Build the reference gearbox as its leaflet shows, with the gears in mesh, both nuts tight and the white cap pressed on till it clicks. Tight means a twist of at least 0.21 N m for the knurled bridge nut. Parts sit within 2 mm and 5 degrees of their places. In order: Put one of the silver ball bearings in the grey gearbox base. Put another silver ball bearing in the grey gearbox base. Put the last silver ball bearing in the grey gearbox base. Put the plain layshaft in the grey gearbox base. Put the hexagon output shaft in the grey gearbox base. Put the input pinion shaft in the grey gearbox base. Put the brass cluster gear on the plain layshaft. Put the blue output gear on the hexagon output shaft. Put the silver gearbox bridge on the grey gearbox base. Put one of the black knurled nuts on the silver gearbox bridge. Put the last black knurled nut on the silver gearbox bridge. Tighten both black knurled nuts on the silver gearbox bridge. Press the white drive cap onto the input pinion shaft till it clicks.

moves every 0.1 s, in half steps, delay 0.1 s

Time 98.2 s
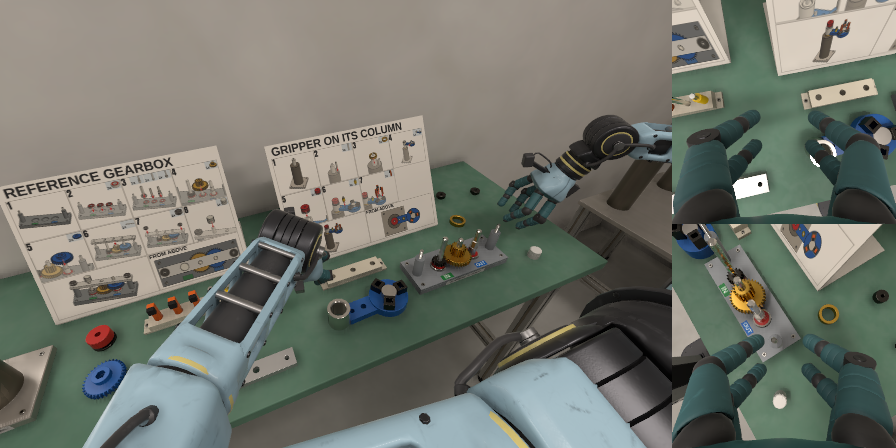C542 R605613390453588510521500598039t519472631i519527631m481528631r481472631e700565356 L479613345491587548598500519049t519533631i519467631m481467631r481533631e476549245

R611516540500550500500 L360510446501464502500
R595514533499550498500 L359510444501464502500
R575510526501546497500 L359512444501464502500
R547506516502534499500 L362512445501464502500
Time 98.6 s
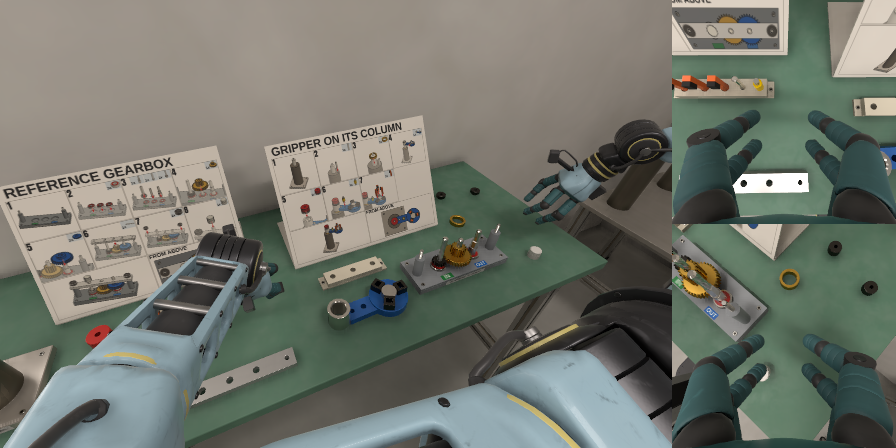C542 R622616397457587522547501588039t519472631i519527631m481528631r481472631e710558345 L456615337482587546593499538049t519533631i519467631m481467631r481533631e479536243

R525504507 L362514445498464501500
L362514445498464501500
L363514447498464501500
L364514447501464502500
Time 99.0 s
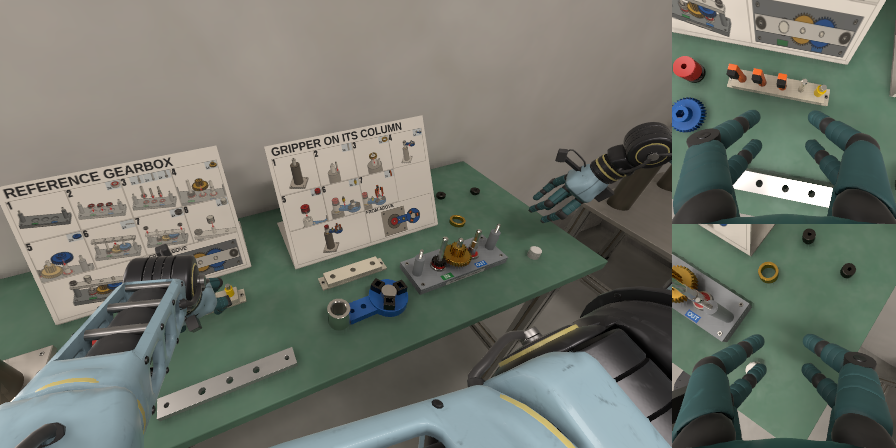C542 R627617398460587528557500582039t519472631i519528631m481528631r481472631e712555342 L433617329473587542583499556049t519533631i519467631m481467631r481533631e479537243

L364516447501464502500
L364518447499464503500
L364520447499464503500
L369526447499462503500
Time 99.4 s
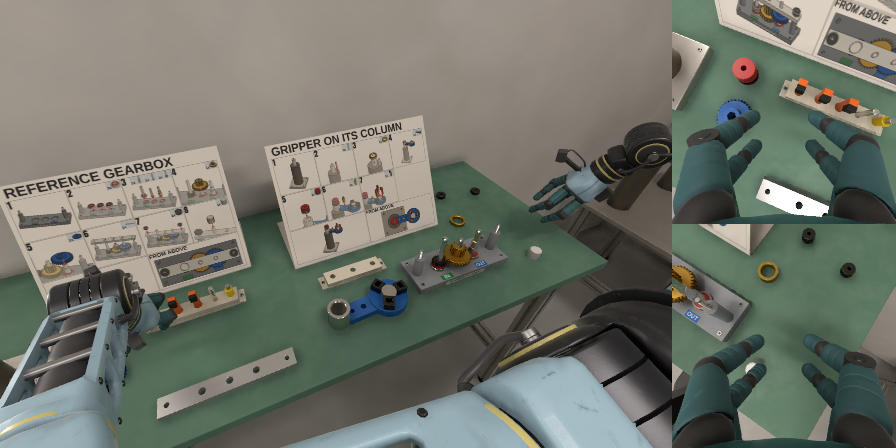C542 R627617398460587528557500582039t519472631i519528631m481528631r481472631e712555342 L410619321465587536571499571049t519533631i519467631m481467631r481533631e477547244

L380532449501462502500
L408540459500462500500
L438542473498464501500
L468532489498474501500
